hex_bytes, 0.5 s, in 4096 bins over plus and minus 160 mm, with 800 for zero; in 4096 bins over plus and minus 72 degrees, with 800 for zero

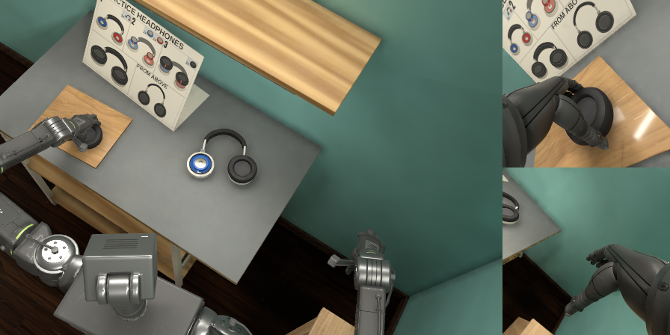R 392 1153 307, 0 100 0, 42 0 91, 81, tips 13 -10 103, 18 89 104, 3 90 105, -11 90 102, -24 88 86. L -362 1458 748, 0 100 0, -41 0 -91, 81, tips 13 12 103, 18 -92 102, 3 -92 104, -11 -90 101, -24 -86 87. Base. Camera 2341, 10 91 41, 99 -11 0

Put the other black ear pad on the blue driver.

8008048018008008000008008008008008008008008008008008008008008008008057FC7658008008001147FD7E38098028338047FB832812801810809800800800800800800
